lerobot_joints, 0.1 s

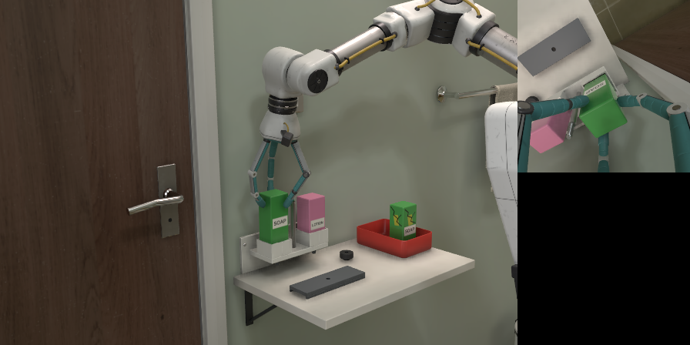R joints 128 -5 -109 93 111 -69 58, 550 202 978, 20 0 -98, 82 55 17, 46, tips 0 -30 199, 24 14 199, -26 15 199. Torso joints 276. Camera -567 992 1351, 81 -55 -22, -57 -82 -3
{"j1.pos": 128.5, "j2.pos": -5.5, "j3.pos": -109.1, "j4.pos": 93.2, "j5.pos": 111.1, "j6.pos": -69.3, "j7.pos": 57.5, "grip.pos": 26, "thumb_x.pos": 0.0, "thumb_y.pos": -30.2, "thumb_z.pos": 198.7, "index_x.pos": 23.8, "index_y.pos": 13.8, "index_z.pos": 198.8, "middle_x.pos": -26.2, "middle_y.pos": 14.8, "middle_z.pos": 199.1, "t1.pos": 275.9}

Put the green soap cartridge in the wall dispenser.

{"j1.pos": 127.2, "j2.pos": -5.8, "j3.pos": -110.5, "j4.pos": 94.1, "j5.pos": 109.4, "j6.pos": -67.6, "j7.pos": 58.7, "grip.pos": 18, "thumb_x.pos": 0.0, "thumb_y.pos": -15.6, "thumb_z.pos": 195.2, "index_x.pos": 7.1, "index_y.pos": 4.1, "index_z.pos": 193.5, "middle_x.pos": -7.9, "middle_y.pos": 1.2, "middle_z.pos": 193.0, "t1.pos": 275.6}
